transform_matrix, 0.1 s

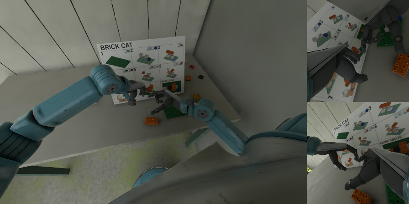R 435 -141 93, 24 91 -34, 96 -27 -5, 58, tips 15 -5 125, 15 92 126, 6 44 74. L 497 -95 80, 0 1 -100, -57 82 1, 53, tips 15 -13 125, 21 -81 125, 4 -80 125. Base. Camera 184 -31 486, 53 -25 -81, -43 -90 0
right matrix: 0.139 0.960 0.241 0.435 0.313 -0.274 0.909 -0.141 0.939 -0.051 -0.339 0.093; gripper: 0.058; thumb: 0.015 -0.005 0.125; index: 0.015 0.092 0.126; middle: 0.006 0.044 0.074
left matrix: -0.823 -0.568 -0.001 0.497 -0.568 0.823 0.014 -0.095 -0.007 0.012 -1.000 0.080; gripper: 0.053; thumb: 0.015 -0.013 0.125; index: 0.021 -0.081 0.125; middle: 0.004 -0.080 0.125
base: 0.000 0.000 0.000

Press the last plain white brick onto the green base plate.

right matrix: 0.150 0.954 0.261 0.443 0.317 -0.297 0.901 -0.151 0.937 -0.052 -0.347 0.129; gripper: 0.045; thumb: 0.015 0.006 0.125; index: 0.015 0.082 0.126
